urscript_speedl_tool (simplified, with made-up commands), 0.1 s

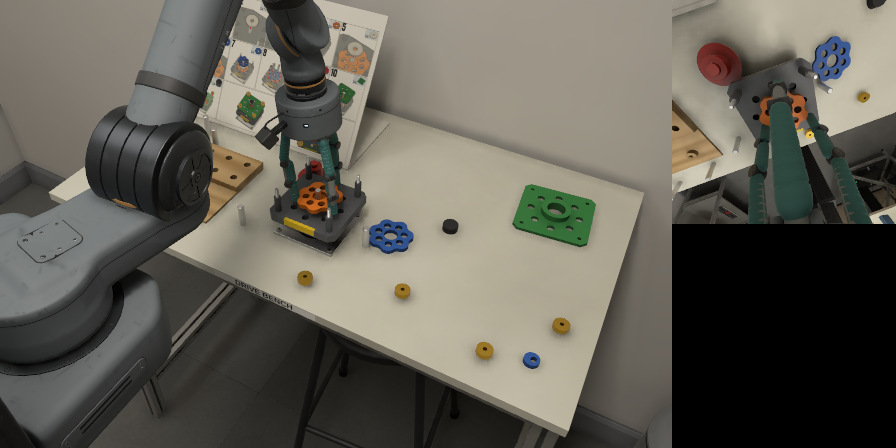R -25 704 819, 10 99 -5, 99 -10 -6, 75. Base. Camera 781, 0 69 73, 100 0 0

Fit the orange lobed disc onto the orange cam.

speedl(in_tool([0.000, 0.000, 0.000, 0.22, 0.10, 0.00]), a=5)
rq_move(117)
set_base([0.000, 0.000, 0.00])
